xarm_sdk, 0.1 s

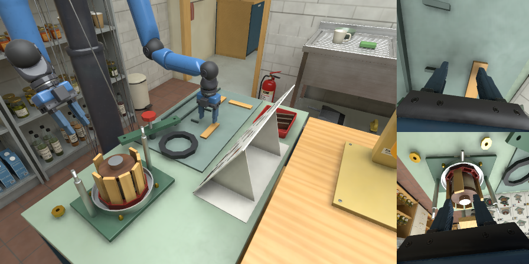R 518 -182 1034, 44 23 -87, -48 88 0, 42. L 474 332 844, 0 0 -100, 92 39 0, 58. Base. Camera 1174 -204 1420, -66 45 -60, 57 82 -1
right.set_servo_cartesian([518.4, -182.2, 1034.1, -179.8, 29.6, -151.2])
right.set_gripper_position(378)
left.set_servo_cartesian([474.3, 332.0, 844.0, -179.9, -0.2, 112.8])
left.set_gripper_position(525)
base.move(0.0, 0.0, 0.0)

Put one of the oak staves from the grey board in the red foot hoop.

right.set_servo_cartesian([519.5, -181.8, 1033.8, -179.8, 29.6, -151.2])
left.set_servo_cartesian([503.5, 333.3, 842.7, -179.9, -0.2, 113.3])
base.move(0.0, 0.1, 0.0)
